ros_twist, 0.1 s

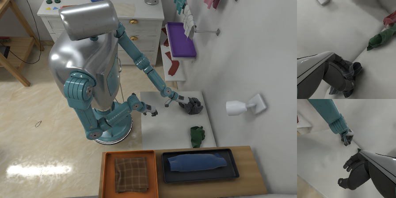R 392 -107 96, 0 0 -100, 97 22 0, 34, tips 15 22 124, 21 71 125, 4 71 125. L 678 38 35, 53 -3 -85, -85 5 -53, 41, tips 15 -19 124, 21 -75 125, 4 -75 125. Base. Camera 389 -573 1079, -2 51 -86, 98 16 8

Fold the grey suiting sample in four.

right_twist: {linear: {x: 0.000, y: 0.000, z: 0.000}, angular: {x: 0.00, y: 0.00, z: 0.00}}
right_gripper: {position: 0.034}
right_thumb: {thumb_x: 0.000, thumb_y: 0.000, thumb_z: 0.000}
right_index: {index_x: 0.000, index_y: 0.000, index_z: 0.000}
right_middle: {middle_x: 0.000, middle_y: 0.000, middle_z: 0.000}
left_twist: {linear: {x: 0.000, y: 0.000, z: 0.000}, angular: {x: 0.00, y: 0.00, z: 0.00}}
left_gripper: {position: 0.033}
left_thumb: {thumb_x: 0.000, thumb_y: 0.000, thumb_z: 0.000}
left_index: {index_x: 0.000, index_y: 0.013, index_z: 0.000}
left_middle: {middle_x: 0.000, middle_y: 0.013, middle_z: 0.000}
cmd_vel: {linear: {x: 0.000, y: 0.000}, angular: {z: 0.00}}
